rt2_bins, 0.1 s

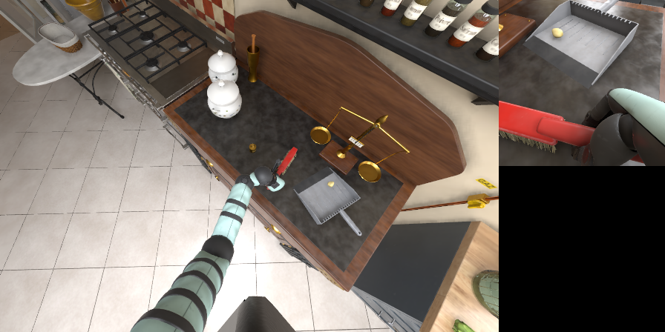R 526 134 35, 41 44 -80, 8 -89 -45, 0, tips 15 39 122, 20 48 123, 5 46 121, -11 47 122, -29 50 108. Base. Camera 240 40 866, 26 26 -93, 71 -70 0

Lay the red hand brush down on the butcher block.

0 128 128 128 128 128 128 238 124 105 131 129 138 130 128 125 125 128 128 128 127 130 128 128 128 128
